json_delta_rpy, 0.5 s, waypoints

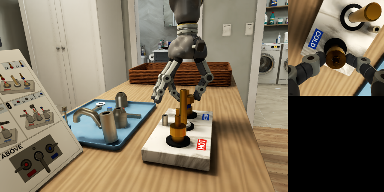R 470 -55 944, -5 12 -99, 86 51 2, 32, tips 0 -29 175, 30 98 175, 0 26 178, -30 98 175. Base. Camera 327 537 1117, 43 -86 -28, -90 -43 -5

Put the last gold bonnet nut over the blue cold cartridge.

{"arm": {"position": {"x": 0.4, "y": 0.4, "z": -8.2}, "rotation": {"roll": 0.3, "pitch": 0.3, "yaw": 0.0}, "grip": 0.12, "thumb": {"thumb_x": 0.0, "thumb_y": 10.9, "thumb_z": -3.4}, "index": {"index_x": 0.0, "index_y": -0.3, "index_z": 0.2}, "middle": {"middle_x": 0.0, "middle_y": -17.8, "middle_z": -5.5}, "ring": {"ring_x": 0.0, "ring_y": -0.4, "ring_z": 0.2}}, "base": {"forward": 0.4, "left": 0.0, "turn_left": 0.0}}
